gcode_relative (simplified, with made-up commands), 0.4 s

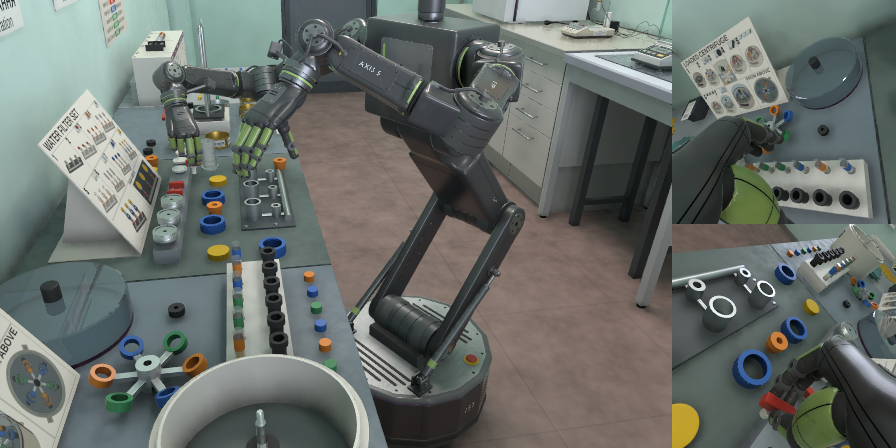R 493 -367 878, 1 0 -100, 23 97 0, 6, tips 14 38 123, 24 58 125, 5 59 124, -10 40 59, -21 40 53. L 578 120 1045, 0 0 -100, -100 0 0, 96, tips 15 12 123, 21 -106 124, 4 -106 125, -13 -107 122, -28 -104 102. Base. Camera 1082 903 1409, -57 -67 -47, -76 65 1

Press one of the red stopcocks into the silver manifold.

T1 G91 G1 X-58.1 Y66.9 Z9.4 A-0.3 B0.4 C31.0 S0.0
T1 M100 (thumb) -1.3 -9.3 7.3
T1 M100 (index) 1.3 4.6 2.6
T1 M100 (middle) 0.1 4.3 2.9
T1 M100 (ring) 0.1 0.8 -1.7
T1 M100 (little) -0.6 1.7 -2.1
